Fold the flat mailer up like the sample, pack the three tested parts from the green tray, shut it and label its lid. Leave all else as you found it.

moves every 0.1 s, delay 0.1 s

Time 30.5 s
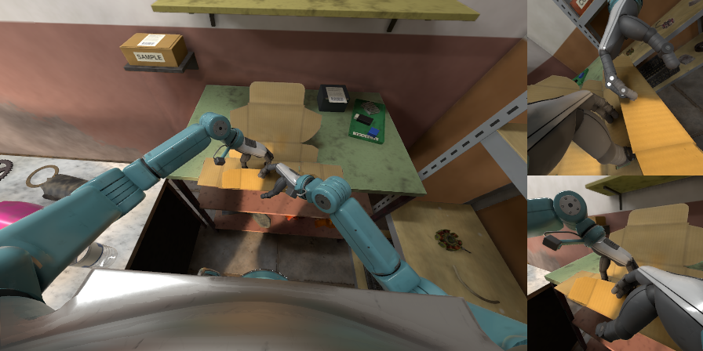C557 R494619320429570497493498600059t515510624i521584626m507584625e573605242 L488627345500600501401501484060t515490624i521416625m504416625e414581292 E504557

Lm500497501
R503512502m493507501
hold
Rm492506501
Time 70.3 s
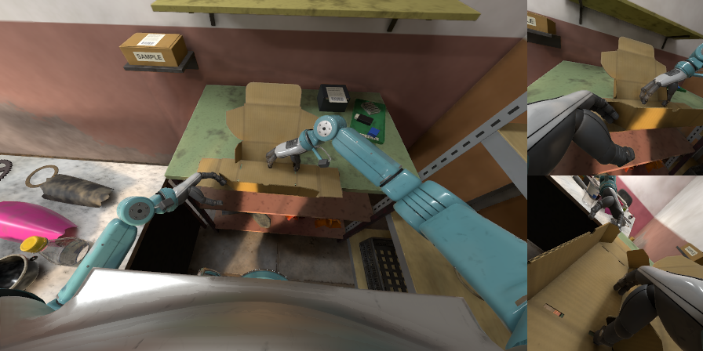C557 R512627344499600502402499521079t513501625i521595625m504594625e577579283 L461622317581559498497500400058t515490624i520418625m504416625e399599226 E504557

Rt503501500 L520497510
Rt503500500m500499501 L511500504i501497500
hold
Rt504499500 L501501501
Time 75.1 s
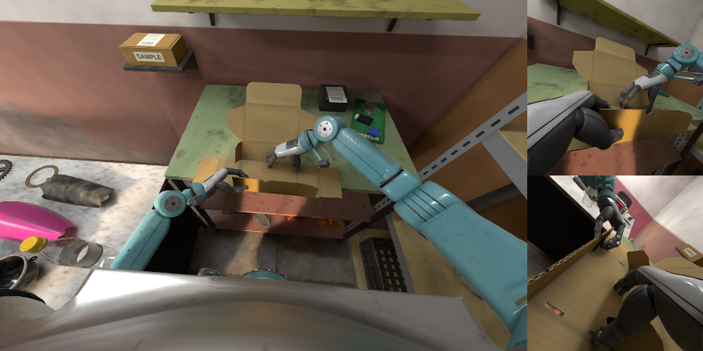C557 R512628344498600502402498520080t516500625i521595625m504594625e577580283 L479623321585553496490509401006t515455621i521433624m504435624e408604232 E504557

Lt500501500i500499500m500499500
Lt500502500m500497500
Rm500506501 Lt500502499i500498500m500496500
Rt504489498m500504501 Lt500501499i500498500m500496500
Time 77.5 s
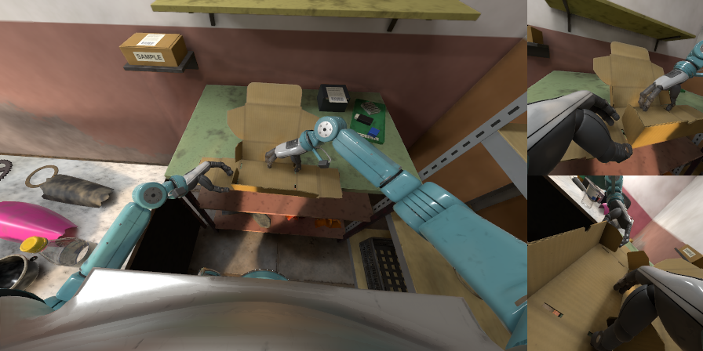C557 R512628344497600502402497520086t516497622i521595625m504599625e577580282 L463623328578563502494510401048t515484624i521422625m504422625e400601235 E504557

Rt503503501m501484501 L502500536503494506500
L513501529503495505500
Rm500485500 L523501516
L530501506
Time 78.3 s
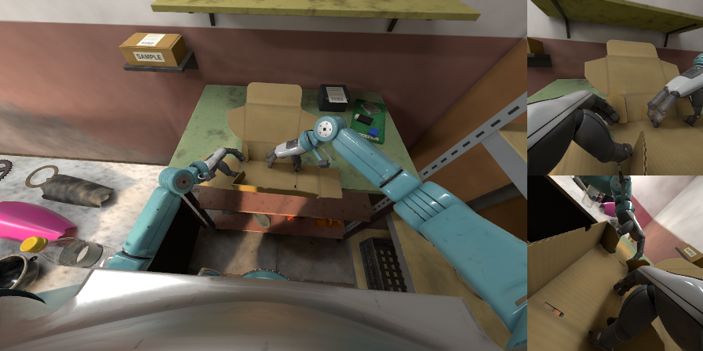C557 R512628344498600502402498520080t516499623i521595625m504592624e577580283 L475623342572569511502515401047t515484624i521422625m504422625e416606245 E504557

Rt503504501m500492502 L509514500
Rt503504501m500493502 L503516501
Rt503505501 L501515501
Rm500494502 L501515500
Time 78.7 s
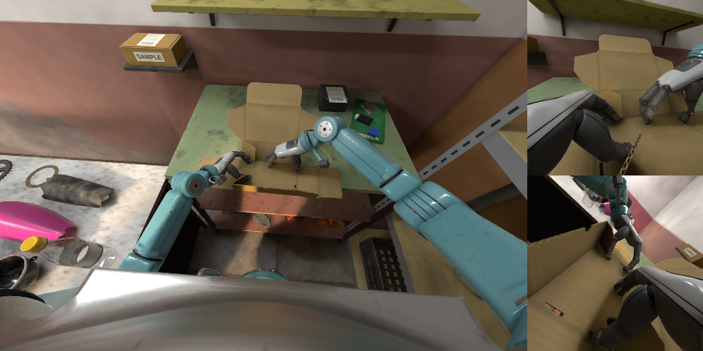C557 R512628344498600502402497520079t516499624i521596625m504591625e577580283 L481627342572568512502515401046t519483624i521423626m505422625e420607245 E504557

Rm500495502 L501515500t495501501i500499500
Rm500496502 Lt493502501
Lt492502501m498499501
Rm500497502 L502515499t490503500
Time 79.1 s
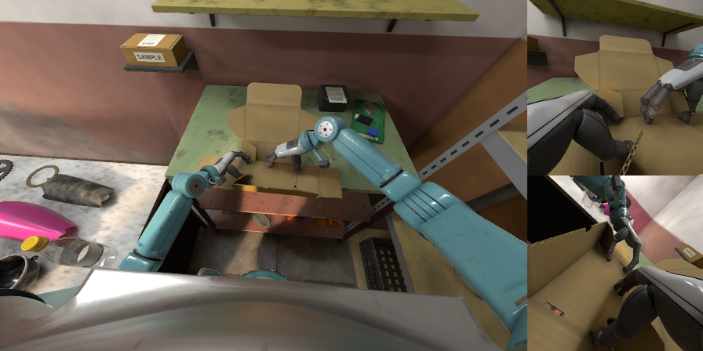C557 R512628344497600502402497520079t515500624i521596625m504592626e577580283 L480627342573567512502516401045t520482625i521422626m505423625e419607246 E504557

Lt489503500m497499501
Rm500498501 Lt488503499
Rt504503501 Lt487504499m497499501
R503516497497499497500m500499501 L501515499498499502500t486504499
R503516497497498497500 L501516497498498502500t486504500m497498502
R503516497498497498500t503502501m501500502 L500516495498497502500t485504500
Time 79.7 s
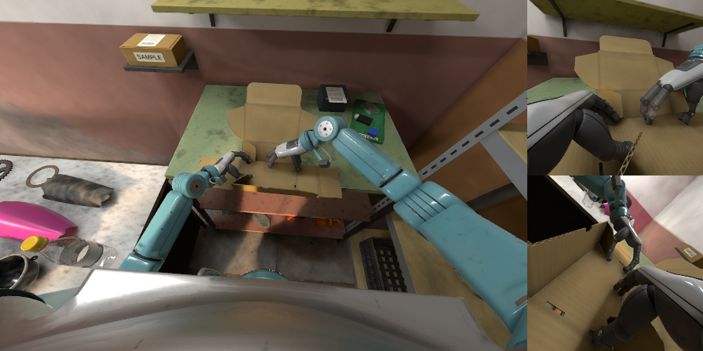C557 R512628344498600502402498519078t516501625i521596625m504593625e577580283 L480627342573567514504516401045t519482624i521422626m504422625e420607245 E504557

R502516497498496498500 L500516494498496502500i500500499e503502489
R502515497498495498500m501501501 L500516494498496502500t485506499e501501490
R502513496497495498500t501501500m501502501 L500517494498497502500t485508499e500501492
R502510496t499500500 L500517495t485510499m498503499e499500494
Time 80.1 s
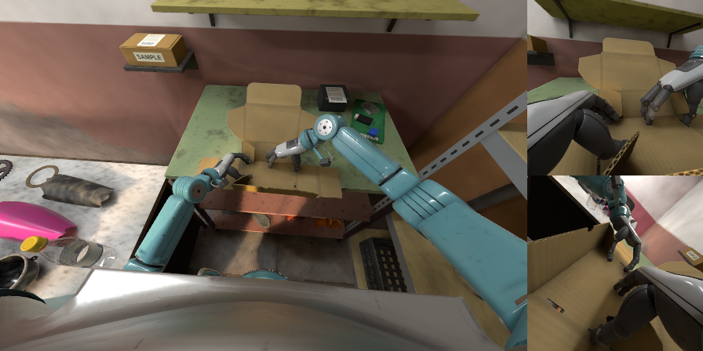C557 R512628344498600502401498516078t519501625i521596625m503592626e576579284 L480627341572567517508517402043t517479624i521423625m504419627e421607242 E504557

R501505496498497498500m502503501 L499517496498499503500t484512499m498504499e498500496
R501499496t498499500 Lt484513499m498505499
R503493492498500498500t498497500m503503501 Lt484514499i500500501m498506499
R505487487497504498500t498496499 Lt483515499
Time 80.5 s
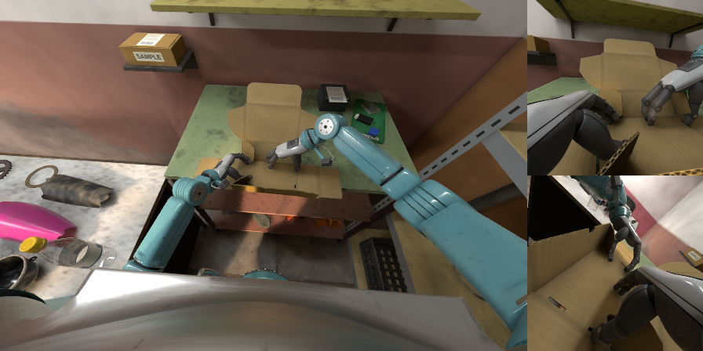C557 R513627343499600501401498516077t518503625i521596625m504595626e577579283 L480627340572567518510517402043t517479624i521423625m504419626e420607241 E504557

R512484480497508499500t498494499m500500499 Lt482515499i500499501m499505499
R520486475496511500500t498492498 L500518497t481514498
R531488475494512501500t498489498 Lt479513498
R540489478492511501500t497484498m499500500
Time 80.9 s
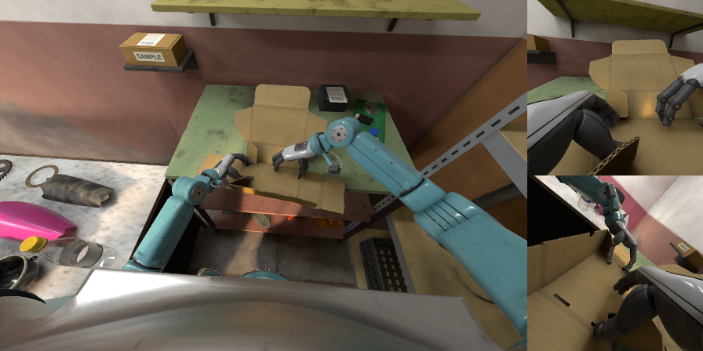C557 R519622334497600497405498531073t518507625i521596625m505596625e586581277 L481627340572567517510515402049t519488625i521423626m503425624e420607241 E504557

R537493485491512503500t498494499 Lt478506497i500499500m499499501
R529497493490513504500t499501500 Lm500498501
R524498499490514505500 Lt477505497i501498499
R521499503490514506500 Lt477504497m500497501
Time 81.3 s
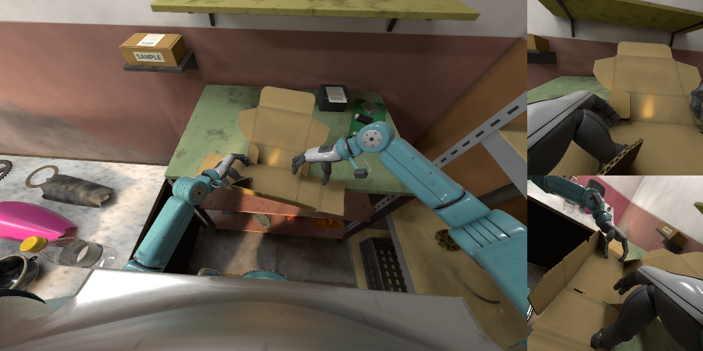C557 R534618328489598484414498551083t515497624i521596625m504596625e600579266 L480627340572567518510515402049t518488624i521423626m504425624e420607241 E504557

R520500504490514507500 Lt481505498
R520499504491514507500 Lt493496500i500503500m500498501
R519499504491515507500 Lt496489499i499507500m500501500
R517500505491515507500m500499500 Lt497483498i499511499m500503500
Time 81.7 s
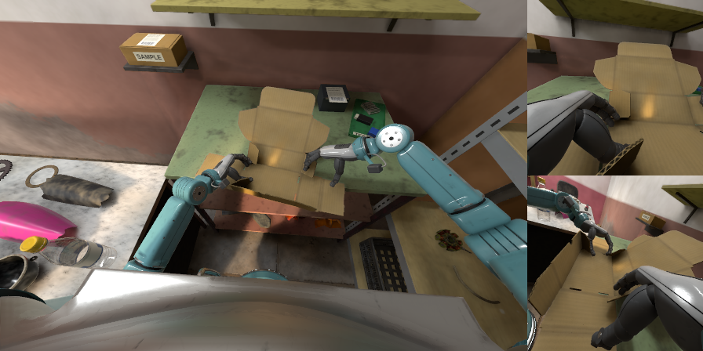C557 R541618329476594476425498566083t515498624i521596625m504596626e603579263 L480627340572567518510515402049t519487625i522423625m505425624e420607241 E504557

R514501507493515507500 Lt496485498i499507499m499503500
R511502509495515508500 Lt496492499i500501500m499501501
R509503509496516509500 Lt496500500i500496500
R508503510496516509500 Lt496504501i500495501m498499502
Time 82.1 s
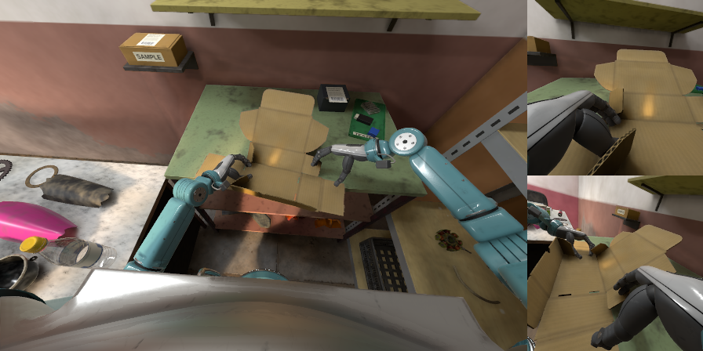C557 R546617331460588474442497581083t515498624i521596625m504595626e605579259 L480628340571567519510517402031t519474623i521431624m506425623e420607240 E504557

R507503510496516509500m499499499 Lt496506501i500495501m498498502
R507503510496515509500 Lt496507501
R507503510496515509500 Lt496508501i500497500
R507503510496516510500m500501500
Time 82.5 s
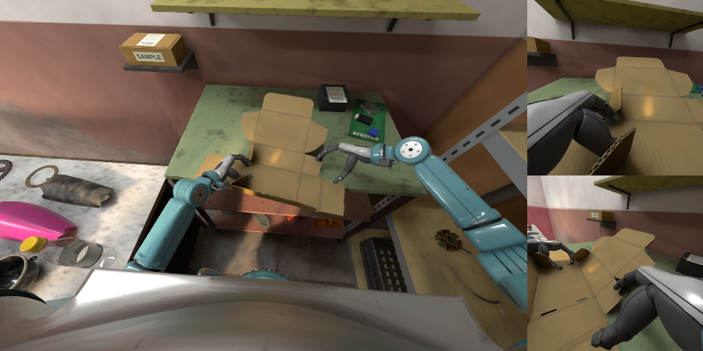C557 R549618336441579482466496594082t515498624i521596625m504594625e605582254 L480628340571567519510518402033t520474623i521426625m506426623e420607240 E504557

R506504510496516510500e502503490 Lm498497502
R506503510497516509500e501503491 Lt496509501i500498500
R506503509497515508500
R506503508497514508500
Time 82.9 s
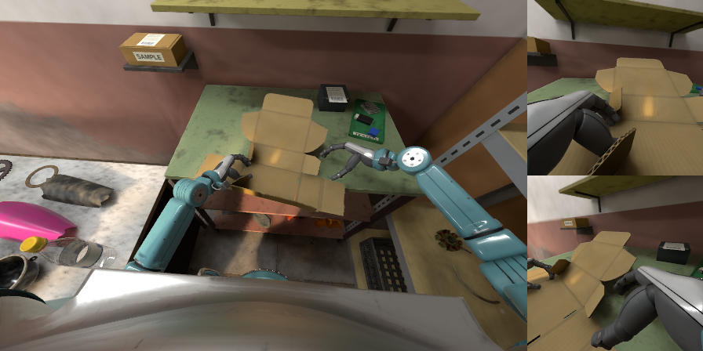C557 R551618340428569493489498599082t515498624i521596625m504595625e606584250 L480628340571567519510518402034t520474623i521425625m506426623e420607240 E504557

R504502506497510506500
R502502504498505504500 Li501498501
hold
R500501502500501500500
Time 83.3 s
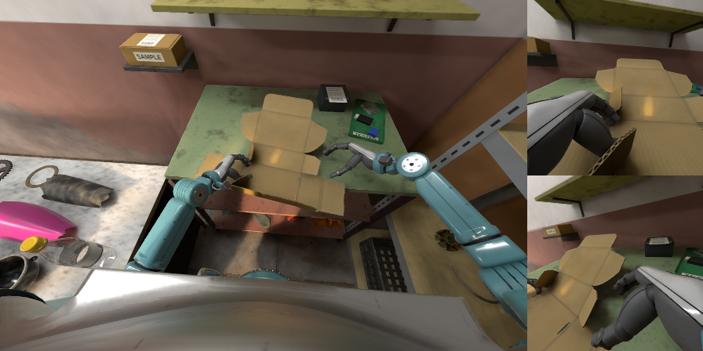C557 R552619342423564499499500600082t515498624i521596625m504595625e605585248 L480628340571567520510518402034t520474623i521424626m506426623e420607240 E504557

R500501501 Li500499500
hold
hold
hold
R499501503500501501500
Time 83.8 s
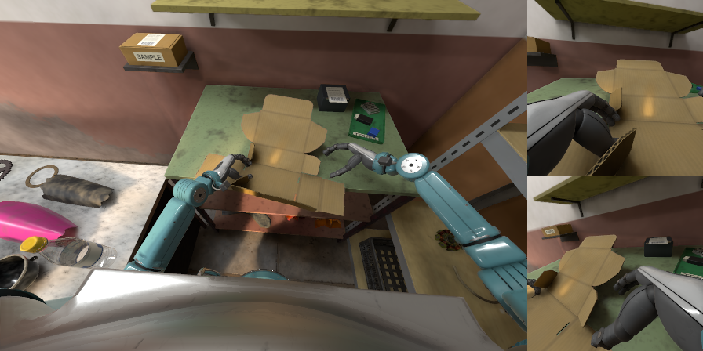C557 R552619342423564499499500600082t515498624i521596625m504595625e605585248 L480628340571567520510518402035t520474623i521424626m506426623e420607240 E504557

R498502505500502503500
R494504510501506507500
R491505516502509511500
R489506519502511514500
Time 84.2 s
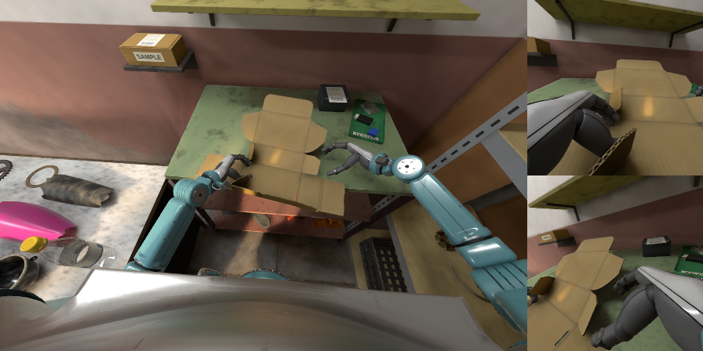C557 R550619345419559505505499600082t515498624i521596625m504595625e603587248 L480628340571567520510518402035t520474623i521424626m506426623e420607240 E504557

R488506520502512515500
R488506520502513515500
R487506520502512514500
R479506516502510512500t499504501
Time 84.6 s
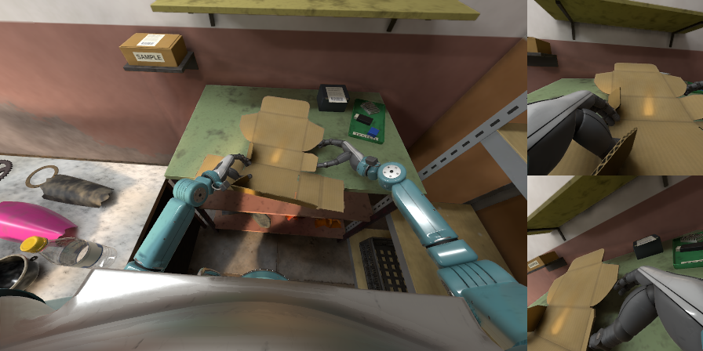C557 R545620354410539521522499597085t516496624i521596625m504595625e593594249 L480628340571568520510518402036t520475623i521424626m506424624e420607240 E504557

R474501512502508509500
R468498505501506505500
R463498500501503500500i501499500
R466500493504500496500
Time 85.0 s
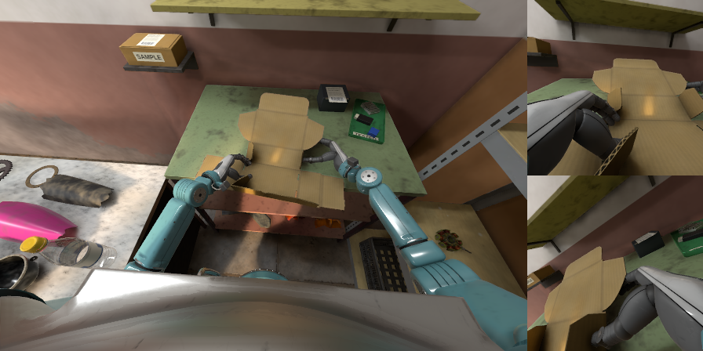C557 R532620357410529532533500594081t514499625i521596625m504595625e583599250 L480628340571568520510518402036t520475623i521426625m506424624e420607240 E504557

R472502487507497492500
R479505479509495488500t501499500e503503487
R484505474511494486500e509501484
R487507472511494486500e510500482
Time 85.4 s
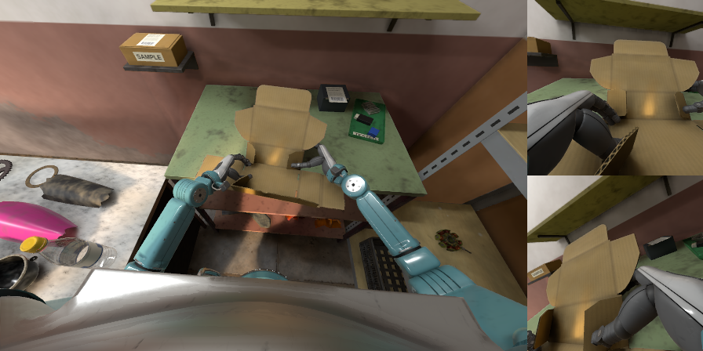C557 R524621351412536532528486595081t516499625i521595625m504595625e583600247 L480628340571568520510518402034t520475623i520428625m506424623e420607240 E504557

R488508474509495487500t500499500e509499485
R491512482506496491500e510497493
R493517488503497495500t500499500
R494520493500498497500i500494502e502499501
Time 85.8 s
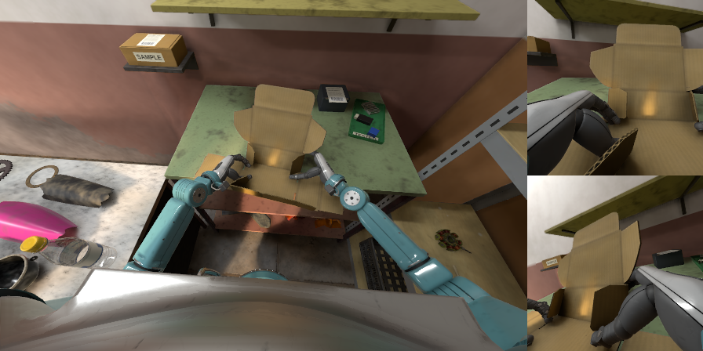C557 R522624343417545533521471593084t515498625i521599624m504595625e589599242 L480628339571568519510517402034t521476623i519430625m507422624e420607240 E504557

R495519496i500493502e491505496
R495516496t497500499e488507495
R494514496t493500499i500491501e491506495
Rt490500499e493505496
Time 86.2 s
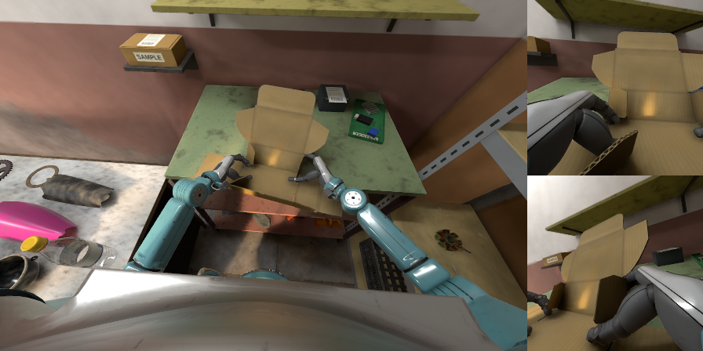C557 R522626343417545532520471594084t523499624i522599625m504595625e587600242 L480628340571568519510517402036t521477623i520430625m507423624e420607240 E504557

R493512495500499498500t487500500i499490502e494504496
Rt485500500e494504496
Rt484500500
Rt482500499i498490502
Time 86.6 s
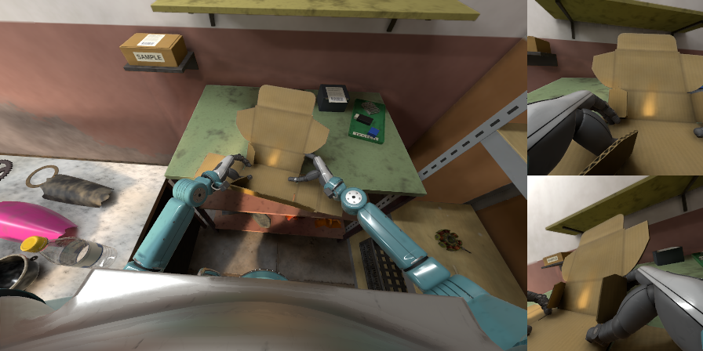C557 R522627343416545531520472594083t524498624i522597625m504595625e587599242 L480628340571568519510517402036t521477623i520429625m507423624e420607241 E504557

Rt480501499
Rt478501498i498490502
Rt477501498i499490502
Rt476501498i499489502
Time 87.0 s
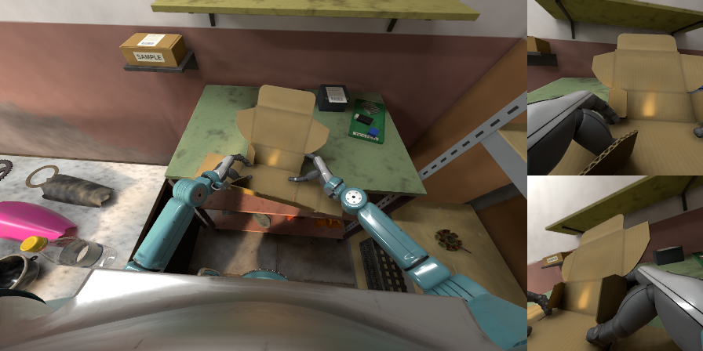C557 R522626343416545531520472594083t523498624i521597625m504595625e588599243 L480628340571568519510517402036t521477623i520429625m507423624e420607241 E504557

Rt474502498
Rt473502498
Rt472502497
R493510496t470500496
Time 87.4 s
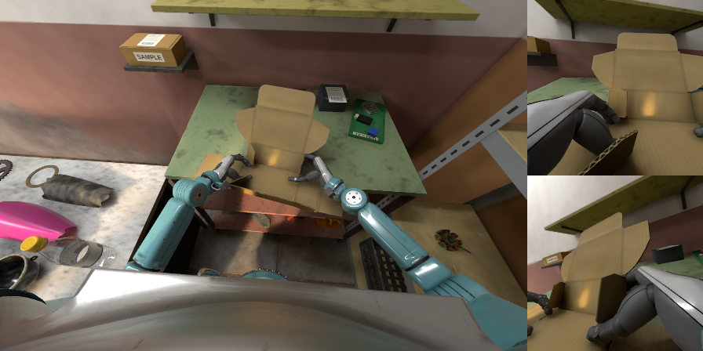C557 R522627343416544531520473594078t523500625i520592626m504595625e588599243 L480628340571568519510517402036t521476623i520430625m507422624e420607241 E504557

Rt469500496i501495501
R493510498t469499496i501496501
R493510501t469499495
R493510505t468500494i501497500 L501513500
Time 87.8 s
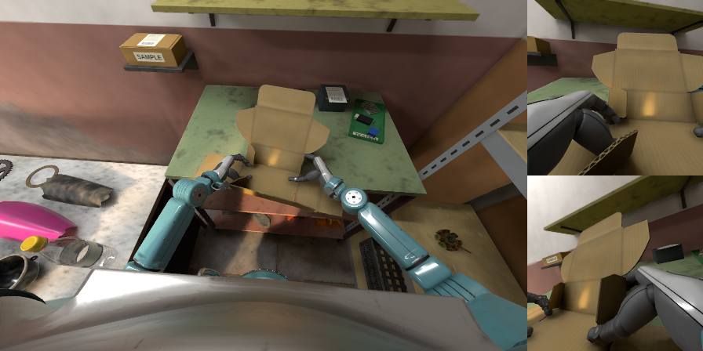C557 R522627344415544530520474594080t523498625i520591626m504595625e588599243 L480628340571568519510517402036t521476623i520429625m507422624e420607241 E504557

R492509509t467501495i502498500 L501513501
R492509511t466504495i502500499 L500513501
R492508512i502503500 L500513501
R492508513t467508496i501504499 L500513501
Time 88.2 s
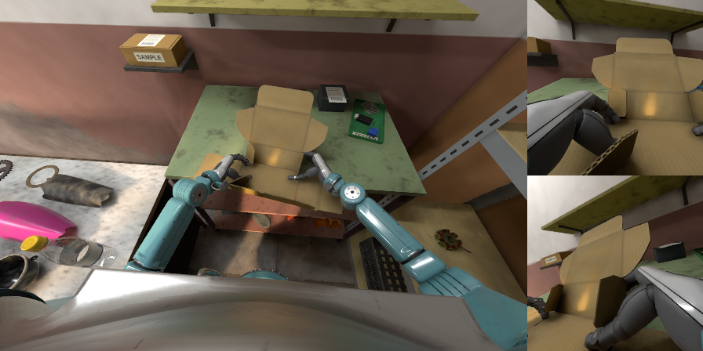C557 R522627348415544529520476595085t522492623i521589626m504595625e586599247 L479628340571568520510518402037t521477623i520428625m506422624e420607241 E504557

R493508513t467510497i501505500
R494507512t467510496i501504499 L501513500
R495507509t468510496i501504499
Rt468511497i501504499
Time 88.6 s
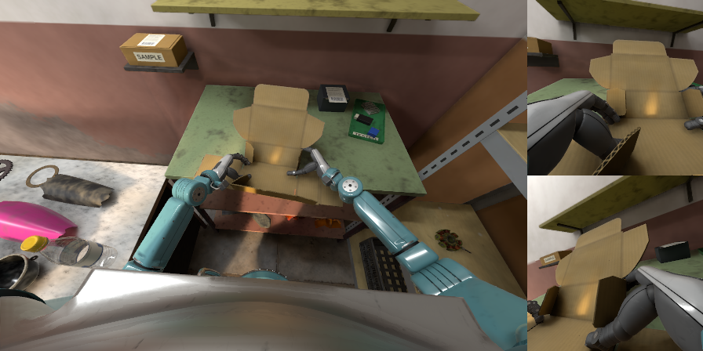C557 R521626351415544528519476595085t521493623i521593626m504595625e584599250 L479628341571568520511518402039t521477623i520426625m506421624e420607241 E504557

R496508504t469512497
L502513499
Rt470512497
Rt470513497i500501500
Rt470514497 Li501497500
Lt494508501i501496500m499501501
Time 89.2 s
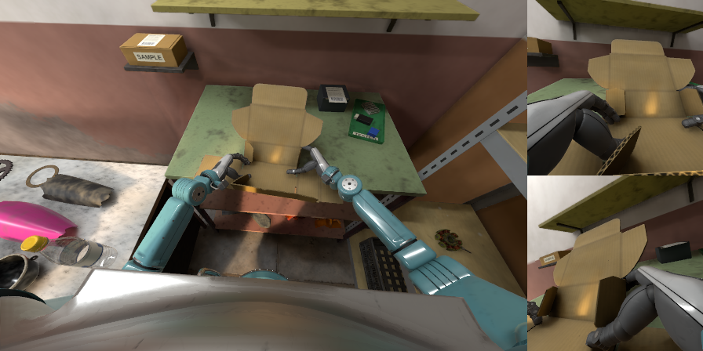C557 R521626352415545528519476595086t521495624i521596625m504595625e584599251 L479628341571568520511518402039t521477623i520426625m506421624e420607241 E504557

R496508502t470515497 L502512499t494511501i501493500m499498501
Rt470515497 L502508499t494513501i501491500m499496501
Rt470516498i500499500 L502504499t494514501i501491500
L502499500t492516501i501490500m498496501
Rt470517498 L503494501499502501500t491517500i501490500m498497501
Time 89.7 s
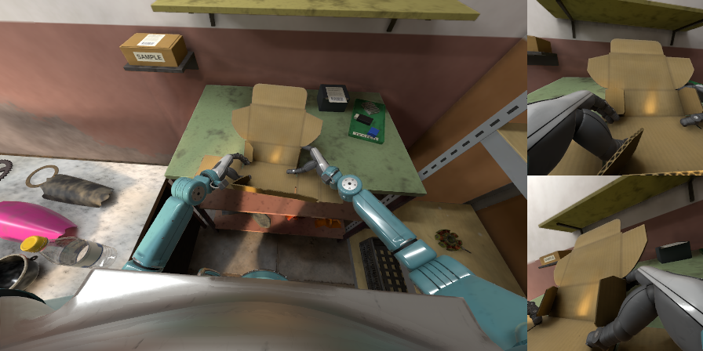C557 R521626352415545528519476595085t521496624i521596625m504595625e584598251 L479627340570569518510515402048t520482624i520421625m505417625e420607241 E504557

Rt471517498 L504490503501506502500t491516500i502490500m498498501
L505489505503510505500t492513499i503491500m499500500
Rt471513497i501497501 L506490506505513506500m500501500
Rt471510496 L507491506506515507500t499505500i503494500m501500500
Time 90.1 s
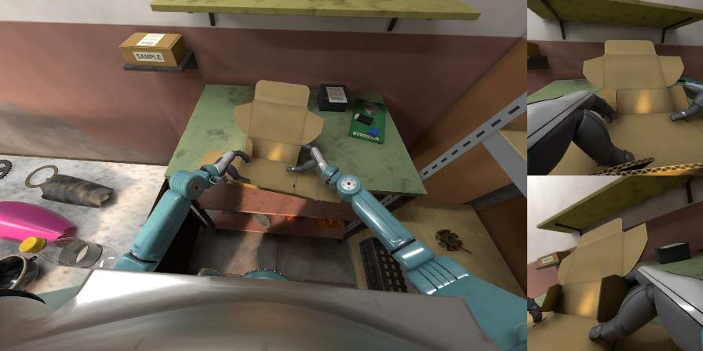C557 R521626353415544530520475595079t520503626i520599624m504595625e583599250 L481624340568572512499517402065t511496624i520417625m504415625e417606245 E504557

Rt472508496i501493502 L506497504505516508500t504490501i500506500m500502500
Rt472506495i500492502 L506498504505517508500t505476499i499516499m500506499
Rt472505496i500492502 L506499504505517509500t505463495i498524497m500510498
Rt472505496i500492502 L506499503505516509500t504467493i499519497m500510498
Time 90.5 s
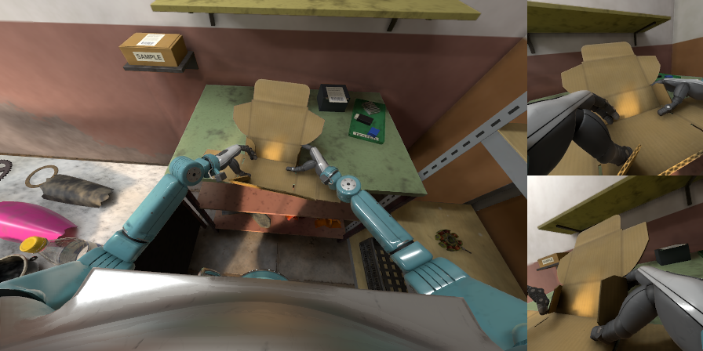C557 R521626353416544531521474594079t519503625i521598625m504595625e582600250 L483622341561579503474524406046t514482624i521424625m504420625e409602256 E504557

Rt472504496i500492502 L506499503504516508500t502487497i500506499m500504499
Rt473503496i500492502 L505499503504516508500t500507502i500493502m500497501
Rt473502496i501491501 L505500503505516508500t499520505i500486503m500493502
Rt473502496i501491501 L504500502505516508500t499523504i500485502m500492502
